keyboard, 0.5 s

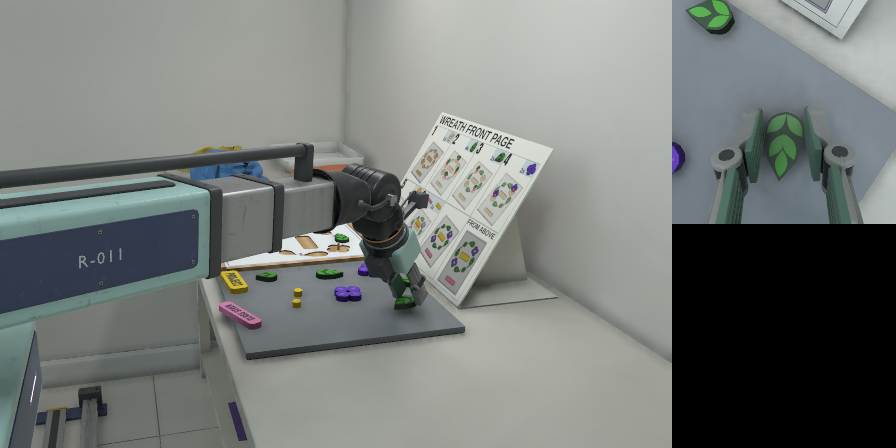R 124 430 1034, 33 83 45, 80 0 -60, 28. Base. Camera 476, 1 30 96, 100 -2 0

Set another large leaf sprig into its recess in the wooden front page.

> a57 r20 w94 e11 x2
